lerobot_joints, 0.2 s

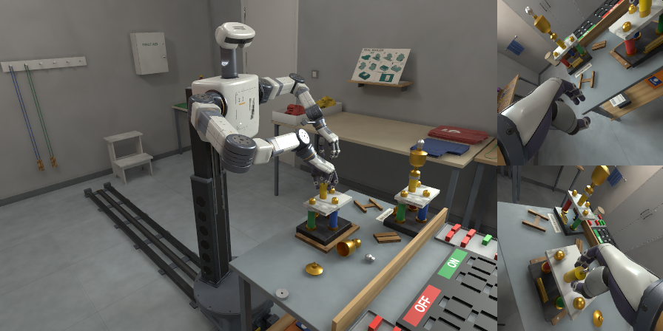R joints 76 34 -96 117 38 -68 70, 501 -34 202, 1 0 -100, 93 38 1, 27, tips 14 26 124, 24 68 125, 7 67 125, -10 43 56, -22 42 51. L joints 63 89 -88 136 41 -45 51, 402 300 202, 0 0 -100, -97 26 0, 35, tips 15 -22 124, 24 -72 125, 6 -72 126, -10 -40 66, -21 -39 60. Torso joints 808. Base. Camera 870 -1145 775, -50 78 -38, 85 53 -3
{"right_j1.pos": 76.4, "right_j2.pos": 34.5, "right_j3.pos": -95.5, "right_j4.pos": 116.6, "right_j5.pos": 38.4, "right_j6.pos": -67.7, "right_j7.pos": 70.4, "right_grip.pos": 28, "right_thumb_x.pos": 14.2, "right_thumb_y.pos": 26.0, "right_thumb_z.pos": 124.2, "right_index_x.pos": 23.7, "right_index_y.pos": 67.8, "right_index_z.pos": 125.4, "right_middle_x.pos": 6.9, "right_middle_y.pos": 67.4, "right_middle_z.pos": 124.9, "right_ring_x.pos": -10.0, "right_ring_y.pos": 42.7, "right_ring_z.pos": 56.0, "right_little_x.pos": -21.9, "right_little_y.pos": 42.1, "right_little_z.pos": 50.7, "left_j1.pos": 62.9, "left_j2.pos": 88.5, "left_j3.pos": -88.4, "left_j4.pos": 136.1, "left_j5.pos": 41.2, "left_j6.pos": -45.3, "left_j7.pos": 51.0, "left_grip.pos": 36, "left_thumb_x.pos": 15.2, "left_thumb_y.pos": -21.9, "left_thumb_z.pos": 124.0, "left_index_x.pos": 24.0, "left_index_y.pos": -71.6, "left_index_z.pos": 125.2, "left_middle_x.pos": 5.8, "left_middle_y.pos": -72.0, "left_middle_z.pos": 125.6, "left_ring_x.pos": -9.7, "left_ring_y.pos": -39.8, "left_ring_z.pos": 66.1, "left_little_x.pos": -21.4, "left_little_y.pos": -38.7, "left_little_z.pos": 59.5, "t1.pos": 808.3, "forward.pos": 0.0, "left.pos": 0.0, "turn_left.pos": 0.0}

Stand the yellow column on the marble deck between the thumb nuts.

{"right_j1.pos": 77.9, "right_j2.pos": 35.3, "right_j3.pos": -94.3, "right_j4.pos": 117.9, "right_j5.pos": 40.6, "right_j6.pos": -68.9, "right_j7.pos": 69.8, "right_grip.pos": 41, "right_thumb_x.pos": 15.2, "right_thumb_y.pos": 19.5, "right_thumb_z.pos": 124.3, "right_index_x.pos": 23.7, "right_index_y.pos": 74.3, "right_index_z.pos": 125.5, "right_middle_x.pos": 6.9, "right_middle_y.pos": 74.5, "right_middle_z.pos": 124.9, "right_ring_x.pos": -10.0, "right_ring_y.pos": 42.2, "right_ring_z.pos": 59.5, "right_little_x.pos": -21.9, "right_little_y.pos": 40.6, "right_little_z.pos": 54.2, "left_j1.pos": 62.9, "left_j2.pos": 88.6, "left_j3.pos": -88.4, "left_j4.pos": 136.1, "left_j5.pos": 41.1, "left_j6.pos": -45.3, "left_j7.pos": 51.1, "left_grip.pos": 37, "left_thumb_x.pos": 14.8, "left_thumb_y.pos": -21.2, "left_thumb_z.pos": 124.3, "left_index_x.pos": 23.9, "left_index_y.pos": -71.6, "left_index_z.pos": 125.2, "left_middle_x.pos": 5.8, "left_middle_y.pos": -72.0, "left_middle_z.pos": 125.2, "left_ring_x.pos": -9.8, "left_ring_y.pos": -39.9, "left_ring_z.pos": 65.7, "left_little_x.pos": -21.2, "left_little_y.pos": -38.7, "left_little_z.pos": 59.5, "t1.pos": 808.3, "forward.pos": 0.1, "left.pos": -0.1, "turn_left.pos": 0.0}
